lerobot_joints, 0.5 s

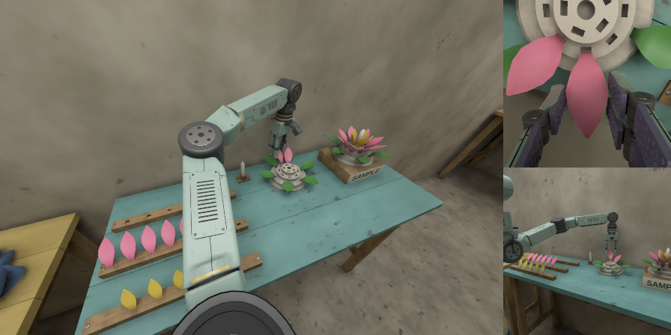R joints -7 107 91 66 76 97 94, 788 -273 932, 2 3 -100, -46 89 2, 38. Torso joints 610. Base. Camera 238 -20 1349, 74 -18 -65, -24 -97 0
{"j1.pos": -7.4, "j2.pos": 106.6, "j3.pos": 90.8, "j4.pos": 66.2, "j5.pos": 76.3, "j6.pos": 96.9, "j7.pos": 93.5, "grip.pos": 31, "t1.pos": 610.4, "forward.pos": 0.0, "left.pos": 0.0, "turn_left.pos": 0.0}

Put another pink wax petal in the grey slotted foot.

{"j1.pos": -7.8, "j2.pos": 105.7, "j3.pos": 90.9, "j4.pos": 67.2, "j5.pos": 76.6, "j6.pos": 95.9, "j7.pos": 93.5, "grip.pos": 30, "t1.pos": 610.4, "forward.pos": 0.1, "left.pos": 0.0, "turn_left.pos": 0.0}
